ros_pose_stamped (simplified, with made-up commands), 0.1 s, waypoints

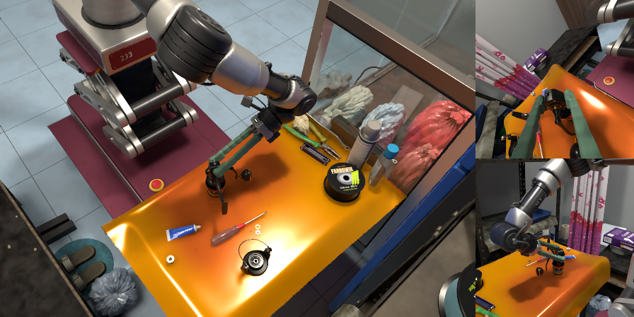R 470 -7 112, -13 -84 -53, -82 38 -42, 41. Camera 898 -342 909, -42 40 -82, 64 77 4
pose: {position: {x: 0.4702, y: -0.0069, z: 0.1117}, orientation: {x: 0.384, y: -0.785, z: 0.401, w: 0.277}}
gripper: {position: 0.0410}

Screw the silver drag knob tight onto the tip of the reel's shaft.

pose: {position: {x: 0.4700, y: -0.0071, z: 0.1116}, orientation: {x: 0.382, y: -0.785, z: 0.400, w: 0.278}}
gripper: {position: 0.0318}
